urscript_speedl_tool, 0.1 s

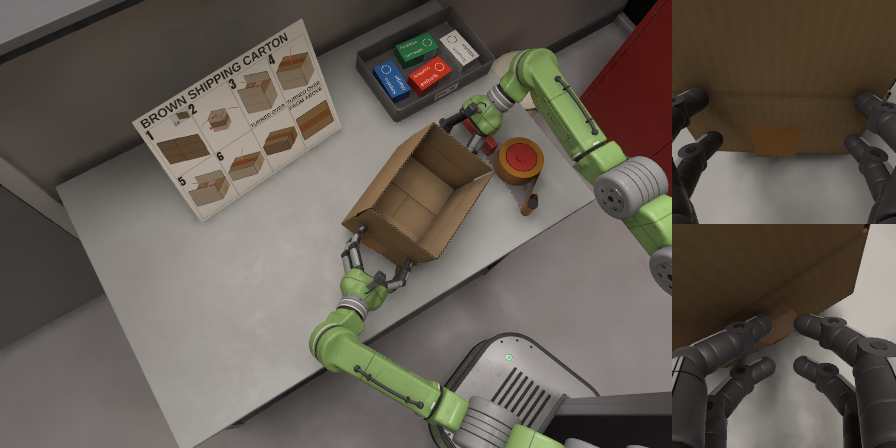R 273 1128 579, -60 71 -37, -52 0 85, 14, tips 18 -15 147, 18 15 147, -18 15 147, -18 -15 147. L 116 1112 326, 40 38 83, 80 28 -52, 104, tips 18 59 147, 18 -62 146, -18 -57 147, -18 57 147. Base. Camera 2076, 2 94 33, 100 -2 0

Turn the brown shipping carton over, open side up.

speedl(in_tool([-0.060, 0.001, 0.065, 0.00, 0.00, 0.00]), a=5) # right
rq_move(201) # right
set_thumb([0.000, 0.000, 0.000]) # right
set_index([0.000, 0.000, 0.000]) # right
set_middle([0.000, 0.000, 0.000]) # right
set_ring([0.000, 0.000, 0.000]) # right
speedl(in_tool([-0.073, 0.004, 0.037, -0.32, -0.12, -0.66]), a=5) # left
rq_move(74) # left
set_thumb([0.000, 0.000, 0.000]) # left
set_index([0.000, 0.000, 0.000]) # left
set_middle([0.000, 0.000, 0.000]) # left
set_ring([0.000, 0.000, 0.000]) # left
set_base([0.000, 0.000, 0.00])
